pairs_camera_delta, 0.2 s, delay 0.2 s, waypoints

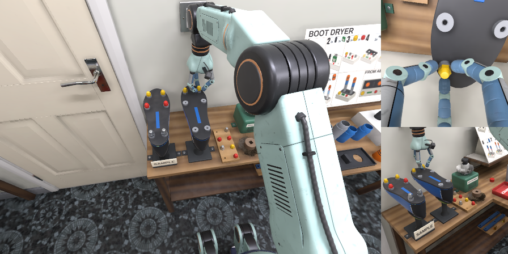R 35 -163 692, 1 61 79, -97 -20 16, 23, tips 0 -19 146, 17 10 147, -17 10 147. Base. Head -9 52. Camera 647, 0 -62 -79

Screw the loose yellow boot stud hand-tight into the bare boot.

position x=+0 y=+0 z=+0 rotation rx=-0.5 ry=-30.7 rz=-39.4 grip=-1 thumb thumb_x=+0 thumb_y=+1 thumb_z=+0 index index_x=+0 index_y=+0 index_z=+0 middle middle_x=+0 middle_y=+0 middle_z=+0 | base forward=+0 left=+0 turn_left=+0.0
